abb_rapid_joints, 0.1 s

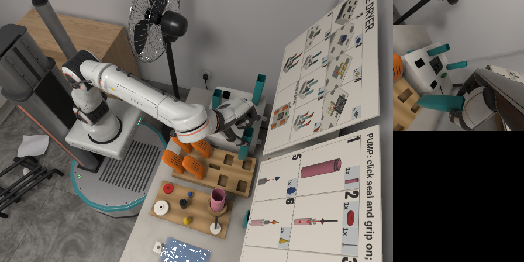R joints 17 18 69 -106 -90 82, 729 -28 215, 59 0 -81, 1 100 1, 19, tips 22 38 176, 21 94 178, 9 61 92, -14 58 83, -30 58 75. Torso joints 280. Base. Camera 731 -470 979, -19 46 -87, 95 30 -4
MoveAbsJ [16.9,18.5,69.2,-105.9,-89.9,82.3], vmax, fine, tool0;
g_MoveTo 18.9;
Set_thumb [21.7,37.5,176.1];
Set_index [21.0,94.4,177.6];
Set_middle [9.3,61.1,92.4];
Set_ring [-13.7,58.2,82.6];
Set_little [-30.3,58.3,74.6];
Set_torso [280.0];
Set_base [0.0,0.0,0.0];

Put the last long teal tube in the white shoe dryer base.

MoveAbsJ [13.7,16.2,69.2,-107.5,-89.2,86.2], vmax, fine, tool0;
g_MoveTo 4.1;
Set_thumb [23.6,61.2,169.3];
Set_index [24.8,69.9,169.9];
Set_middle [9.3,62.2,90.7];
Set_ring [-14.7,58.9,80.9];
Set_little [-30.3,59.1,72.5];
Set_base [0.2,0.0,0.0];
